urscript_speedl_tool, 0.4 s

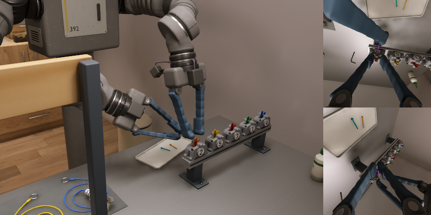R 48 369 694, 86 49 11, 36 -75 55, 4. L 88 341 650, 18 96 -23, 78 0 63, 18. Camera 477, 1 39 92, 100 -3 0

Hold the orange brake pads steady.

speedl(in_tool([-0.022, 0.001, 0.006, 0.00, 0.34, 0.43]), a=5) # right
rq_move(255) # right
speedl(in_tool([-0.025, -0.002, 0.028, -0.01, -0.09, 0.00]), a=5) # left
rq_move(218) # left
